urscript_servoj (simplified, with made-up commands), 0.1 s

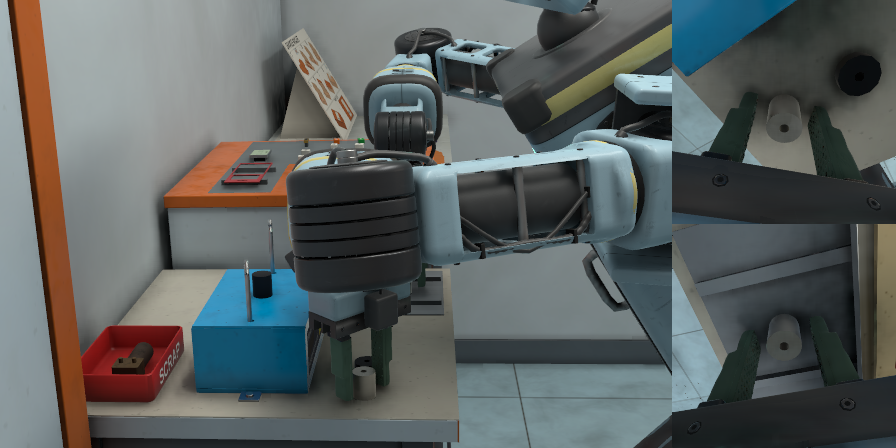R joints 131 52 -110 142 -96 77 -1, 335 -196 825, 0 1 -100, 100 0 0, 43. L joints 126 39 -105 131 85 -79 47, 371 139 818, 0 0 -100, -71 -71 0, 44. Torso joints 342. Base. Camera 291 1144 1290, 10 -96 -27, -100 -9 -4
right: servoj([2.2832, 0.9090, -1.9137, 2.4709, -1.6797, 1.3507, -0.0154])
right: rq_move(155)
left: servoj([2.2012, 0.6886, -1.8270, 2.2881, 1.4811, -1.3735, 0.8177])
left: rq_move(153)
set_torso([0.342])
set_base([0.000, 0.000, 0.0000])

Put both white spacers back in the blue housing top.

right: servoj([2.2835, 0.9087, -1.9132, 2.4704, -1.6786, 1.3510, -0.0157])
right: rq_move(248)
left: rq_move(239)
